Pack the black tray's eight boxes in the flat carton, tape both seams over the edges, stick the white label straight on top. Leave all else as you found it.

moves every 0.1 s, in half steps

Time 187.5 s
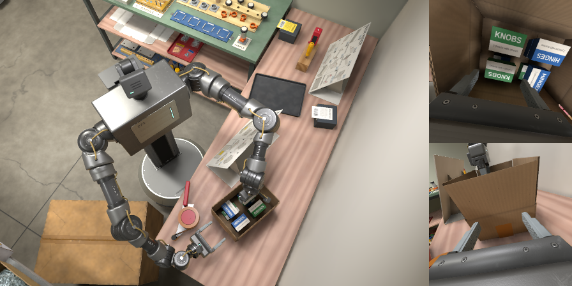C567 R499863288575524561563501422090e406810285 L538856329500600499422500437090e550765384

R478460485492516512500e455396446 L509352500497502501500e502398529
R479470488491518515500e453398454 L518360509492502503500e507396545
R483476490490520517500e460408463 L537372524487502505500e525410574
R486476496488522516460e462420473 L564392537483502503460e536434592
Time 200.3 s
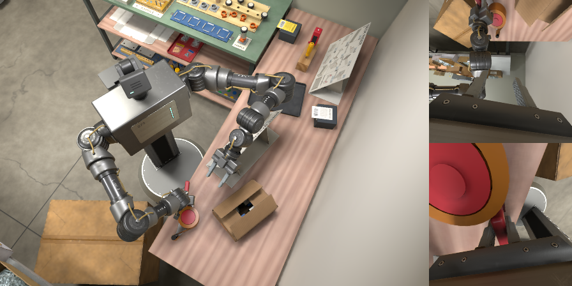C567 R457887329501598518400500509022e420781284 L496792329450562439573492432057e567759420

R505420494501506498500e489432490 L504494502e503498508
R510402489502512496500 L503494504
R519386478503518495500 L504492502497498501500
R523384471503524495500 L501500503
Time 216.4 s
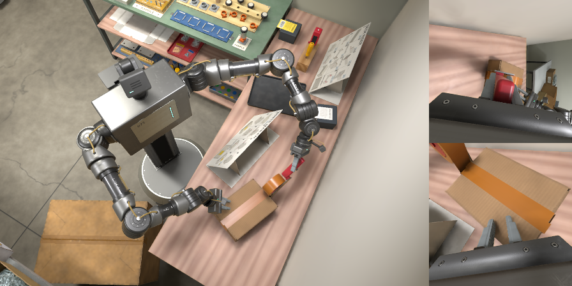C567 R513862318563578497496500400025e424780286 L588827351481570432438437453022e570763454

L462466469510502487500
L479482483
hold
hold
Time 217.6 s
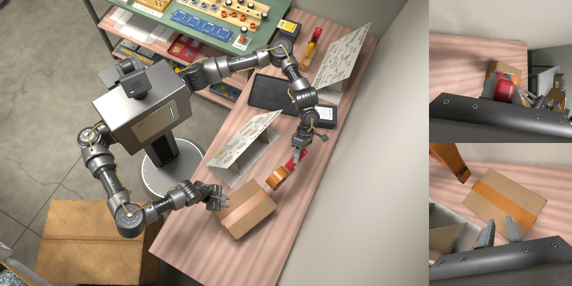C567 R511838317560580495491500400025e423763285 L587805355490575435437445446022e568751458

R476386489506512507500e481406507 L422416479501480512500
R475386488507514508500e476406509 L406434465502480519500
R470386488510518507500 L396448458502478523500
R463386485513522506500 L391458451501478527500e495466464
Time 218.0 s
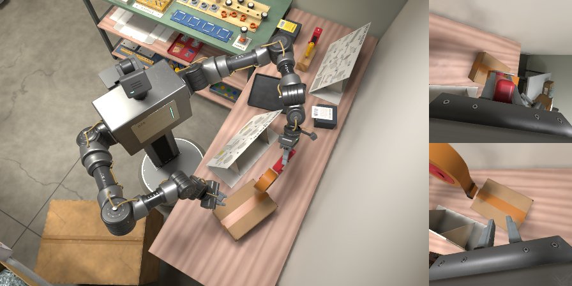C567 R506817314556582493481505402025e418746287 L569794349491575435452439437022e566744457

R457392484517526506500 L389470450502478528500
R451394481522534506500 L388476447503478532500
R445398481526542506519 L387482444503478535500
R437404479535552505500 L388488443502476538500
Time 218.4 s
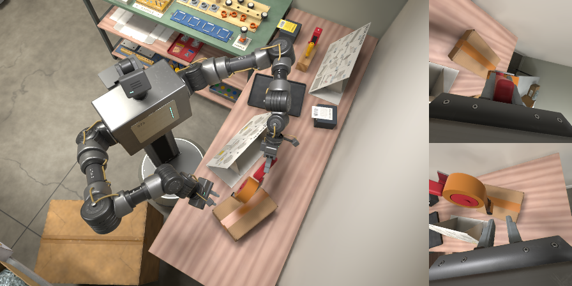C567 R498799311553585493462516409025e409733287 L551790340487575435471434430022e566739448

R433412477542560504533 L390492444504476539500e494486433
R431424477547568504500 L387498444505476542500e491488430
R436436476549572503500 L387500444506476545500e488490426
R441452479551574504500 L392506447506476547500
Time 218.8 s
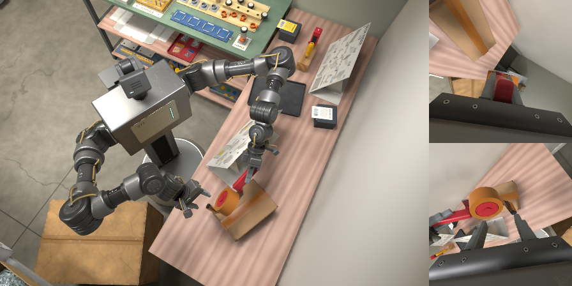C567 R484783307549587498426540446058e396727286 L527790328478573435504434425022e564737434

R451464481552576507500e451494490 L398508450507476550500
R460476486551576509500e457486497 L403510452509476551500
R468482487551576509500e462484500 L409514455511476552500
R474486490551576509500e472494498 L415516460514476551500
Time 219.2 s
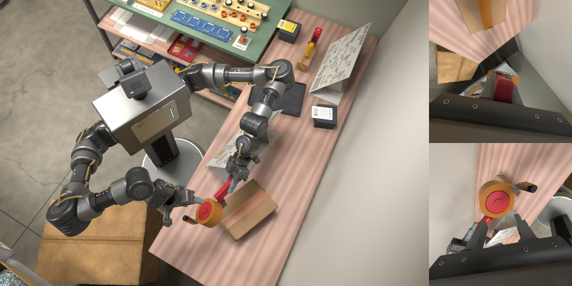C567 R478779304546589503411546495058e387725285 L511792320467569436532444423022e562739421

R477490492550576510500 L419518462514476551500
R486494493549576512500e489500499 L426520465516478552500
R494498495547574513500e496498500 L432520470514480551500
R505512498541564512500e505506498 L447516477513484544500
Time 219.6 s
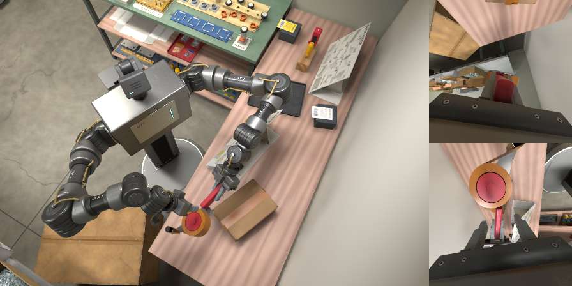C567 R475778302543590512423529556058e384725284 L495797313454563438560471426022e561746410

R514528504532550511496 L457512484510486536500
R523552508519530507500 L474506490505492522500
R532570513507512503485 L489500495
R535578514
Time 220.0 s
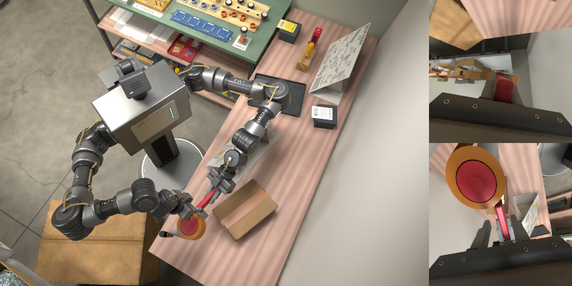C567 R479788304541590514434519572043e389730282 L490799311450561439567482428022e560751406

R533574514500500500500
R530564512
R524554511498500499494 L499496502495500502500
R516538508
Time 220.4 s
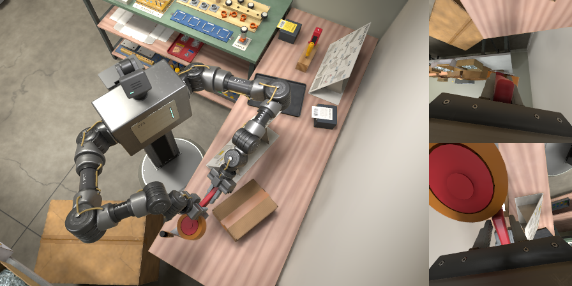C567 R485800306541590514434519572037e396738280 L491799311450560438567481428022e561751406

R510524507500500500463
R505510503
hold
hold
hold
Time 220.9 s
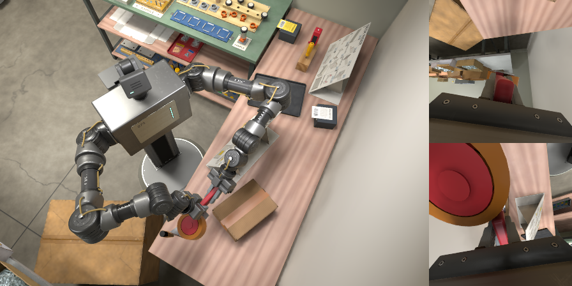C567 R486802306541590514434519572022e398740280 L491799311450561438566481428022e561751406

hold
hold
R499502502
hold
R499502502500500500500
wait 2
L499498502496500503500
R499502502
hold
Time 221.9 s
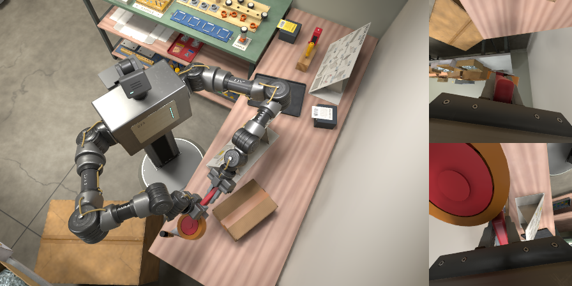C567 R486802306542590515434519572022e397740280 L491799311450561438566481428022e561751406

hold
hold
L499498502
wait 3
L500498500500500500525
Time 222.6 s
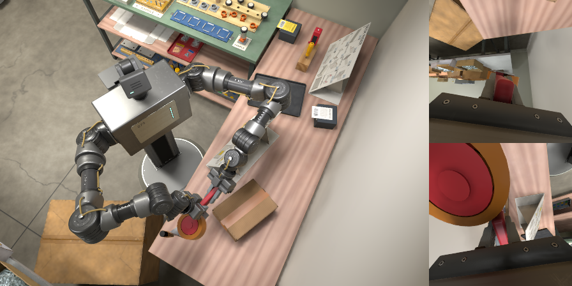C567 R486802306541590514434519572022e398740280 L491799311450561438567481428022e561751406

hold
hold
L499502502
hold
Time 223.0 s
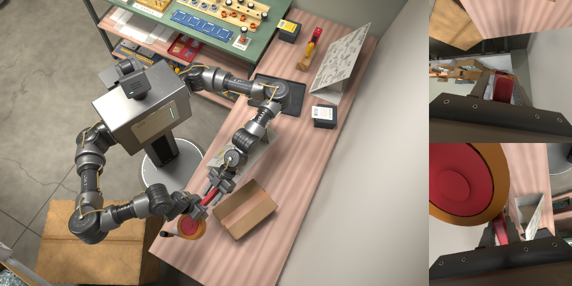C567 R486803306542590515434518573022e397741280 L491799311450561438566481428047e561751406

hold
L501498503
L510482516
L525464532
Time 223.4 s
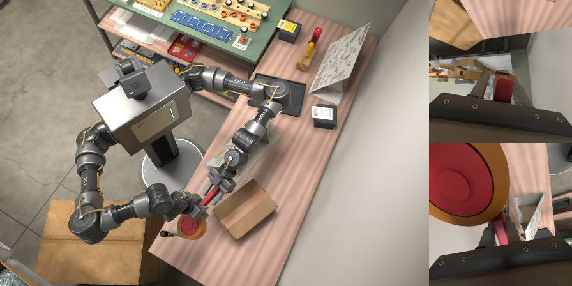C567 R486802306542590515434519573022e397740280 L491798312450561438566481428047e561751407

L541444553
R499498502 L553440567498500499500
R496506498495492502500 L570448577499492488500e516462598
R494518493492482503500 L584468584500484476500e509456604
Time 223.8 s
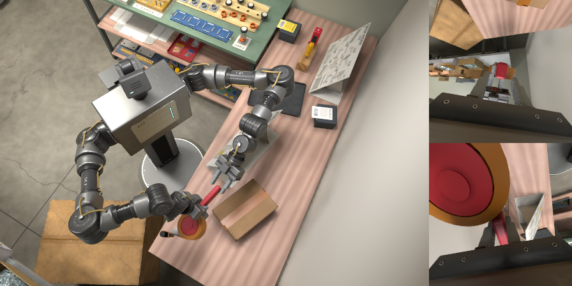C567 R486803306541590515433519572022e397741280 L501788323452561437567479429047e565746422

R492532489489472506500 L597488590502478468500e505462606
R489540486487466505500 L605502596503476466500e503478610
R489542486486464507500 L611510599503476466500
R488544483486464507500 L612512604501478470500
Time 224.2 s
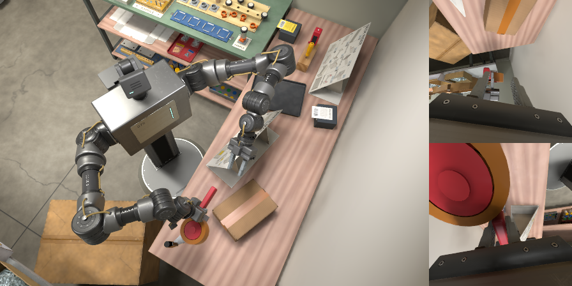C567 R484810304535592517419521555022e399743279 L520787340475569432571465439047e566741443

R487542485486464507500 L611514603500480471500
R483544485487462505500 L608516604499480473500
R483544485487462505500 L606518603499482473500e487540616
R481544484489462506500 L605520605499482475497
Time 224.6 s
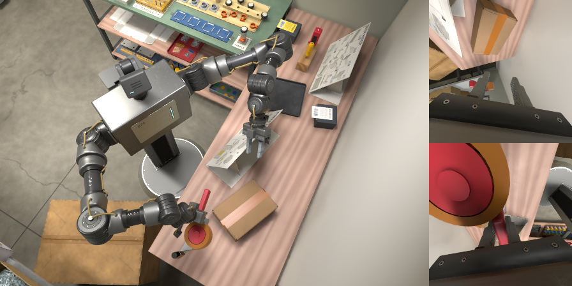C567 R482818301529594518408521534022e401745279 L538789357494571429571454447047e566747465

R478546485489462506500 L605522605500482476500
R478544485490462506500 L605524605500480476494
R477546487490462506500 L605526605500480476500
R476546484490462506500 L605528605500480476494
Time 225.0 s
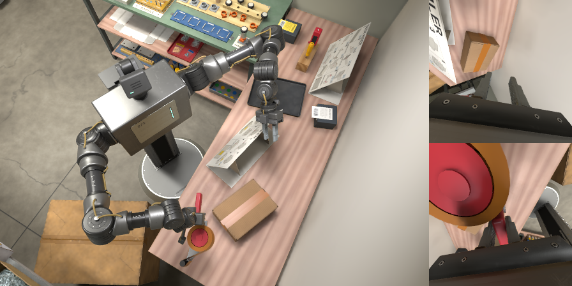C567 R478827299520596519402519509022e404748279 L558793376513569429569442456038e561760485

R474546485491462505500 L604530604499480478500
R473546487493462506500 L601534605499480478500
R473548487494462504500e512506503 L601538605499478478500e444580576
R473548487494460504500e514506504 L599542604500476476500
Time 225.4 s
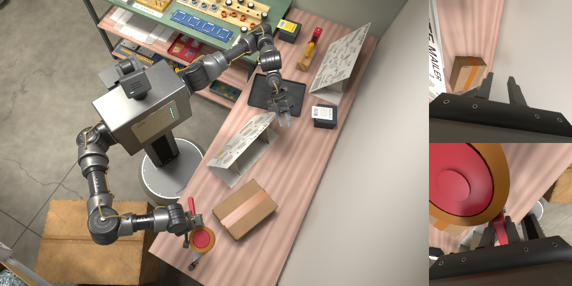C567 R473836296511597520403515483022e406750280 L578799395531565431565432465032e552775502

R473548487494460504500 L599546604500474476500
R472548489494460504500 L597550603500474476500
R472550489496462505500 L594554602500474476500e431570552
R472550489496462505500 L592560601501472474500e433568544
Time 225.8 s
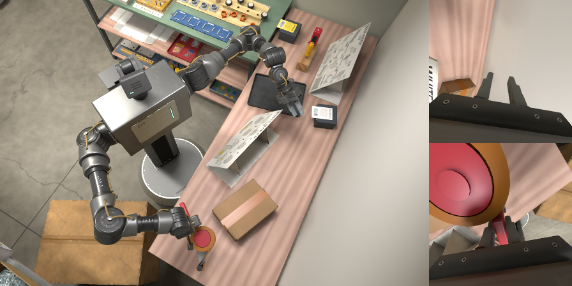C567 R468846294503598519410511458022e409753280 L597808414551559438559423475032e540788513

R474552490496462505500 L588568599501470474500e433574535
R474552490494462504500 L585576597502466472500e432578528
R476552491494462504500 L578582592502464472500e435582516
R477554492496460505500 L572590587503462470500e437594501
